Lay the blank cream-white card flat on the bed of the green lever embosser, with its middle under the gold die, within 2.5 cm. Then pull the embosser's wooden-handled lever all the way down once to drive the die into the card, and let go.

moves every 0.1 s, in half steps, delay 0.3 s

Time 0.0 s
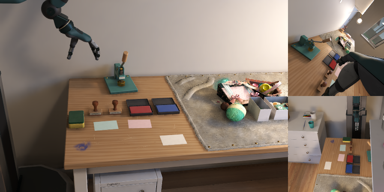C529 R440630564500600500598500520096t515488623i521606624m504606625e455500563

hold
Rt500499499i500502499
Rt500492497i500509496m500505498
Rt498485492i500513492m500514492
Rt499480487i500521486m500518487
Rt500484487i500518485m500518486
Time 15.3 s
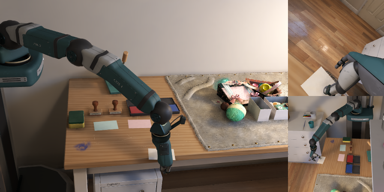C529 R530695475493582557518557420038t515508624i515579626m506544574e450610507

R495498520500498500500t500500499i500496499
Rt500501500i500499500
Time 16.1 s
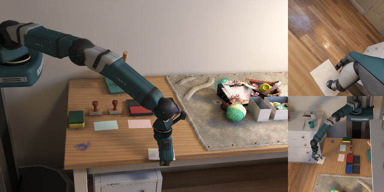C529 R529695481488581557522558422017t515523624i516566625m507544573e451604509

Rt500504500i500495500
Rt499505500i500494500
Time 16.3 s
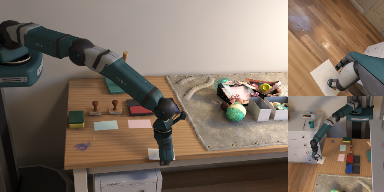C529 R529695481488581557522558422014t515525624i516565625m507543574e451604509

Ri500495500
Rt500504500i501494500
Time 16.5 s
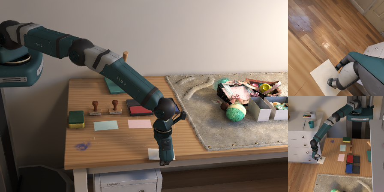C529 R529695481488581557522558422011t516527624i516562626m507544574e451604509

Rt500505500i501494500
Rt500501500i500497500
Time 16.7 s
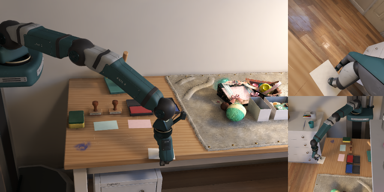C529 R529695481488581557522558422007t515530624i516559626m507544574e451604509

Rt501506498i501494497m500500499
Rt501510497i502490496m500500497
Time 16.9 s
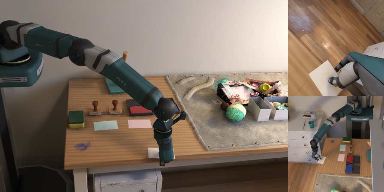C529 R529695481488581557522558422004t515531625i516556626m507544574e451604509

R501496502t501513496i502490495
R501486502m500500497
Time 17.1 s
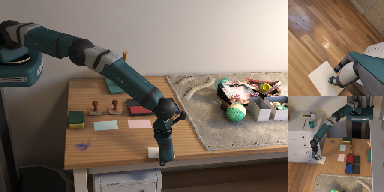C529 R529694481488581557522558422004t515531625i516555626m507544574e451604509

R499478504500498500500t501512496i501490496m500500497
R498474507m500500497
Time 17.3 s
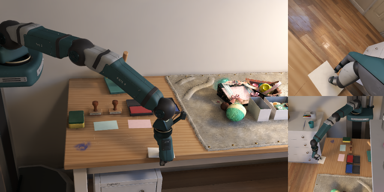C529 R529694481487581557521558422001t515532624i517553625m507544573e451603509

R500474506i501493498m500500497
R500470506
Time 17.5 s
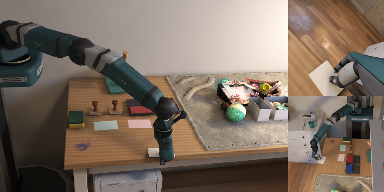C529 R529693481487581557521559422000t515535623i517551624m507544571e451601509

R497462513500498500500t501507498i501495498m500500497
R498446521500496500500m500500497
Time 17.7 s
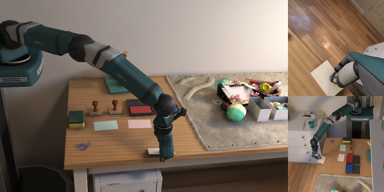C529 R528690482487581557522558422000t515537623i517549623m507544569e451598510

R497438526500496500500m500500497
R496442524500496500500m500500497
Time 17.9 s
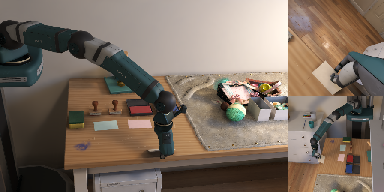C529 R528687483487581557522559422000t515538623i517549624m507544568e450593510

R497458518m500501498
R496480509
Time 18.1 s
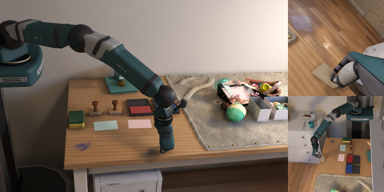C529 R528681485486581557524558422000t515538623i517549624m507544565e450586512

R499494502
hold
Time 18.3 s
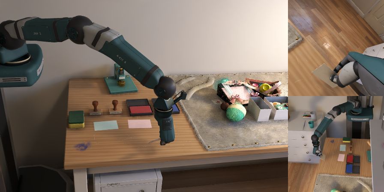C529 R528675488486581556525558422000t515538623i517549624m507544564e449581513

hold
R490498515500508500500
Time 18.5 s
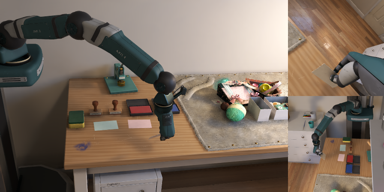C529 R527673488486581557525558423000t515538623i517549624m507545563e449581513

R478494533499518498500
R464488551499526496500
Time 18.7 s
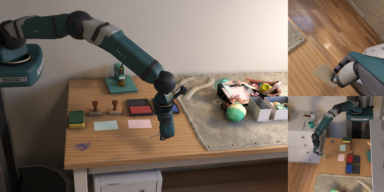C529 R527673488486581557525558423000t515538623i517549624m507545563e449581513

R455486562501532496500
R450486568501536498500
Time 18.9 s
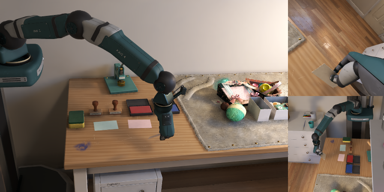C529 R526673490488581557521558422000t515538623i517549624m507545563e448575515

R451484571501538498500t502507498
R449484572503536495500
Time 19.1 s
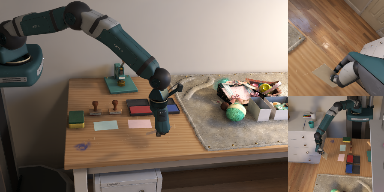C529 R522672496495581558514558420000t515538623i517549624m507545563e445566518

R448484574503536495500
R448486576503536497500
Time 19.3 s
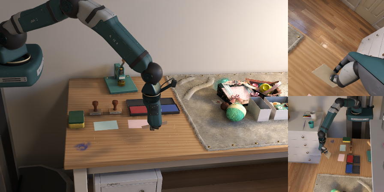C529 R517670504505581558504558419000t515538623i517549624m507545563e442558522

R447486579503536497500
R446484581505536495500
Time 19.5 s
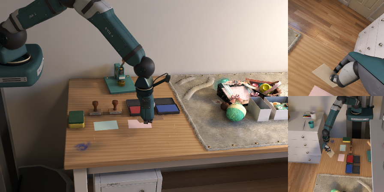C529 R512669512515580558494559419000t515538623i517549624m507545563e438551527

R444484584505534495500
R441484587505534496500
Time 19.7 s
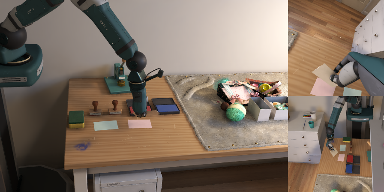C529 R507667520524579556484560422000t515538623i517549624m507545563e434545531

R442484591507534496500
R441484593507534496500
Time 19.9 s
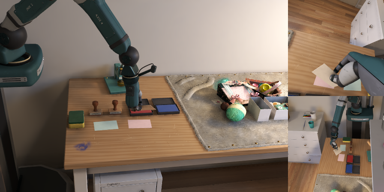C529 R502665528533578553476562425000t515538623i517549624m507545563e429540536

R441488593507530496500
R443492594508526498500
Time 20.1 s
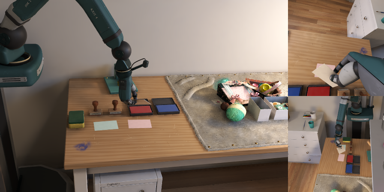C529 R496664537541576551468564430000t515538623i517549624m507545563e425536541

R445498596510522497500t503508498
R446504598508518498500
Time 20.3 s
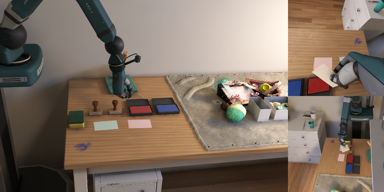C529 R490662547549574547461567437000t515538623i517549624m507545563e420532546

R448510599508512500500
R450518599508508500500
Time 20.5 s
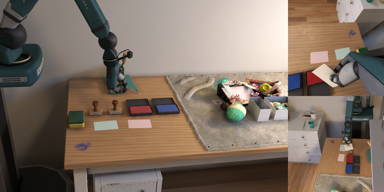C529 R484661556554572545456569443000t515538623i517549624m507545563e417530550

R454528598506504500500
R458538597506498500500
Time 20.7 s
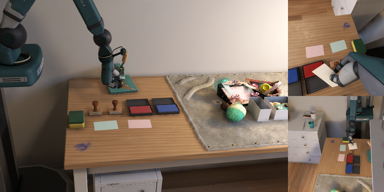C529 R479662566557570543453571448000t516538623i517549624m507545563e414530555

R462544595504494501500
R463546593505492503500
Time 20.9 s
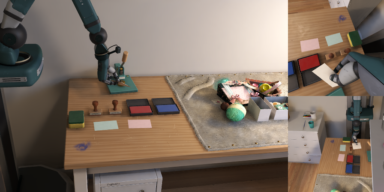C529 R473664576559568543452573451000t516538623i517550624m507545563e414530559

R464546589502492501500
R470538572502492501500
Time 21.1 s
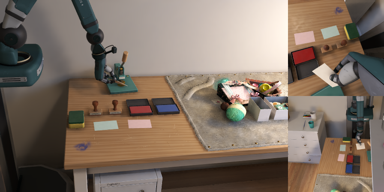C529 R469668585558567545452574452000t516538623i517550624m507545563e416533565

R479526551
R489514528
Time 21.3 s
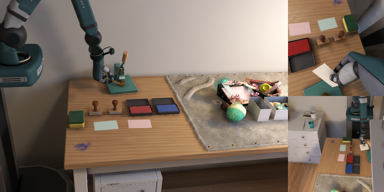C529 R466673595557567547452574452000t516538623i517550624m507545563e418536572

R495504512500498500500
hold
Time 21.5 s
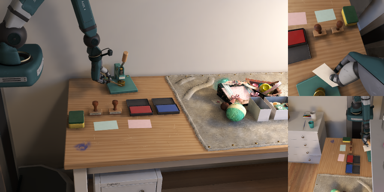C529 R463677601555567549453574451000t516538623i517550624m507545563e419538576

hold
R510512514500498500500
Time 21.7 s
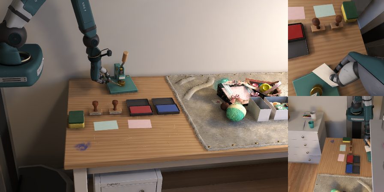C529 R462678603555567550453574452000t516538623i517550624m507545563e419538577

R520524526
R522526527500498500500
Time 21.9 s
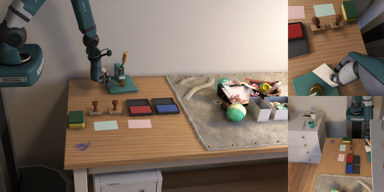C529 R462678604555567550453574451000t516538623i517550624m507545563e419538577

R518520522500498500500
R515518519
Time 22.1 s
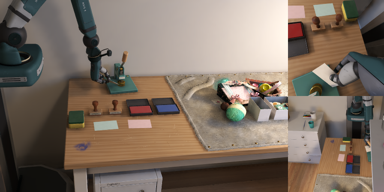C529 R463679605554567550454574451000t516538623i517550624m507545563e421541579

R515518517500498500500
R512518515
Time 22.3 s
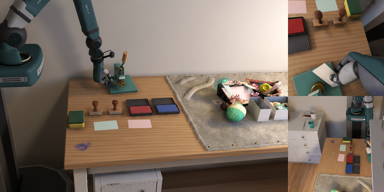C529 R466682608554567551454574451000t516538623i517550624m507545563e423543581

R512516513t502506498i501496499
R509512512t500502499i500498499
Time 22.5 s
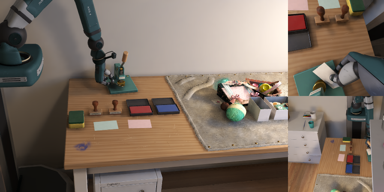C529 R467684610553568551454574450000t516538623i517550624m507545563e424546582

R508506508t500499500i500501500
Rt500497500i500503499
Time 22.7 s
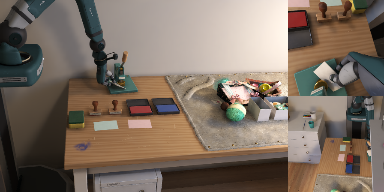C529 R469686612553568551454574450000t516538623i517550624m507545563e426547584

R502496501t500495500i499504500
R501492502t500496500
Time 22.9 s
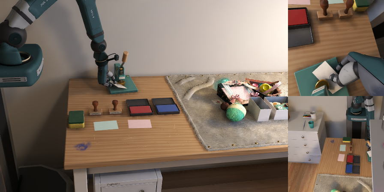C529 R470687613553568551454574450000t516538623i517551624m507545563e426548584

R500492500i499505501m500500502
R499494498i499506501m500498504
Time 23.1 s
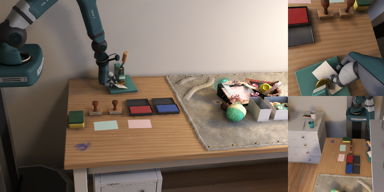C529 R470687613553568551454574450000t516536623i517552624m507545563e426548584

R499494498t499499501i499506501m500497505
R492496494m500499506
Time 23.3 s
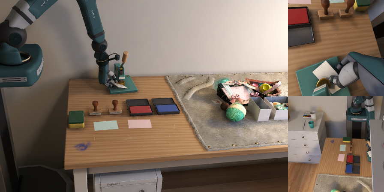C529 R470686613553567551454574450001t516533623i516554624m507545563e426548584

R486498487t500499501i500503501
R483500482t500499500i500502500m500501504
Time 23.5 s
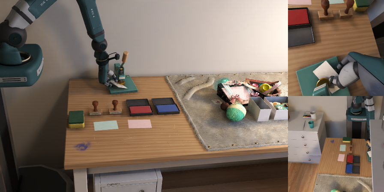C529 R470685613553568551454574450003t516533623i516558625m507544566e425547584

R483500482
R489500489m499500502
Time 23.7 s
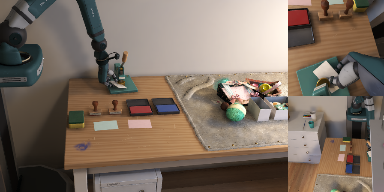C529 R469685612553567551454574450005t515532624i516561625m507543570e425546583

Rm499500502
hold
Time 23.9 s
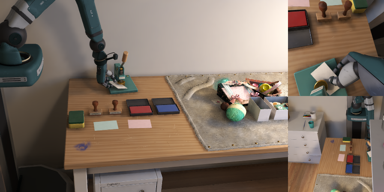C529 R467685610553567551455574450006t515532624i516562625m507543572e424546583

Rm500500501
Rt500504500i500496500
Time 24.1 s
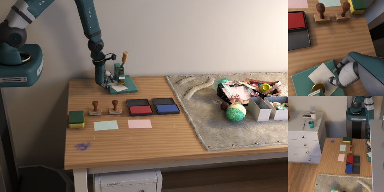C529 R466685610553567551455574450006t515531624i516562625m506543573e424546582

R498502499
R498504499i500496500
R496506499t500503500i501496500
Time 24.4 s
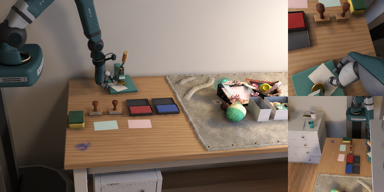C529 R466685610553567551455574450006t515532624i516562625m506543574e424546582

R496506499t500503500i501496500
R498508499i500496500
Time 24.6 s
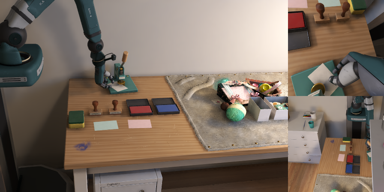C529 R466685609553568551454574450001t515535624i516559625m506543574e425546582

R500510500t500503500i500496500
R502512501t499503500i500496500
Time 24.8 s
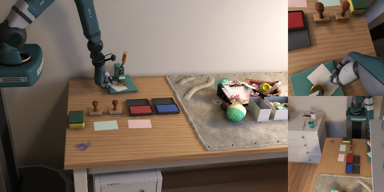C529 R465686609553568551454574450000t515536624i517556625m506543574e425546583

R504510505t500503500i501496500
R509506510t500504500
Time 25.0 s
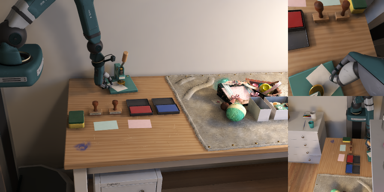C529 R465687609553568551454574450000t516538624i516554625m506543574e425547583

R516504514t500503500
R519502516t500505499i500496499m500500499
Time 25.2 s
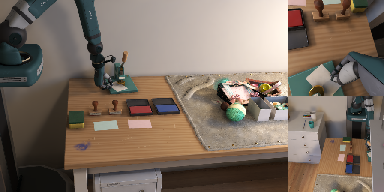C529 R466688610553567551454574450000t515539624i517551625m506543574e426548584

R519502516500498500500t500506498m500500497
R517502516i500497499
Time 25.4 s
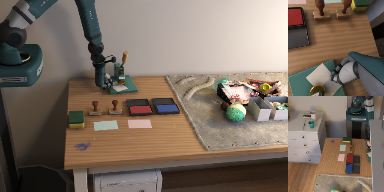C529 R467688611553567551454574450000t515538625i517550625m506543574e426549584

R516500514t501507498m500500497
Rt501506498m500500497
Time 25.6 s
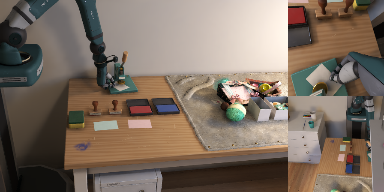C529 R469688613553568551455574450000t515539625i517549625m506543573e427549585

R503502503t501505498i501498499
hold
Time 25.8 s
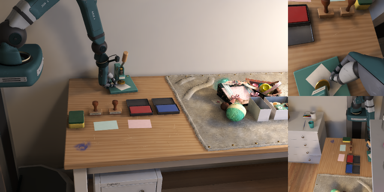C529 R471688614553568552455574450000t515539625i517550625m506543571e427550585

hold
R492494494
